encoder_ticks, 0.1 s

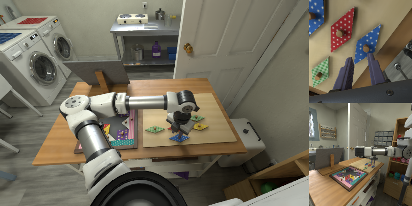R joints -29 86 93 133 95 91 -47, 515 -216 882, 0 1 -100, -85 -53 -1, 26. Torso joints 650. Base. Camera 246 -23 1440, 65 -19 -74, -28 -96 0
1724,3032,3105,3564,3125,3079,1519,26,650,0,0,2048

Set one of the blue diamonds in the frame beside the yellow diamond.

1749,3024,3112,3555,3135,3072,1493,26,650,0,0,2048
